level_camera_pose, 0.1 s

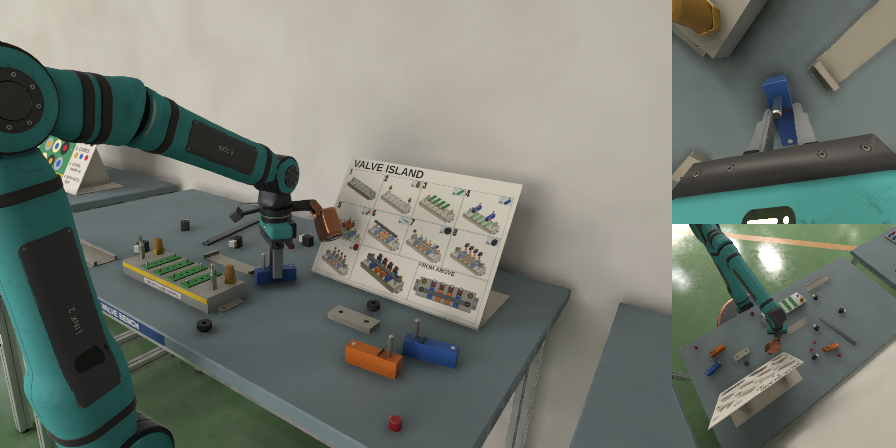R -123 438 994, 0 100 0, -38 0 93, 25. Camera 469, 1 31 95, 100 -4 0
R469610499500600500462500593025

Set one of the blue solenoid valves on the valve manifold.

R468598499500600500454500589014
